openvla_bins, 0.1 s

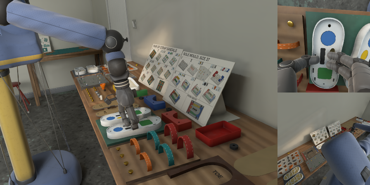R -28 141 1009, 20 92 34, -34 -26 90, 18, tips 0 -23 159, 15 18 160, -15 18 161. Base. Camera 474, -9 -94 -32

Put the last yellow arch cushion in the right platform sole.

128 128 128 128 128 128 29 128 129 127 128 126 128 128 128 128 128 128 128
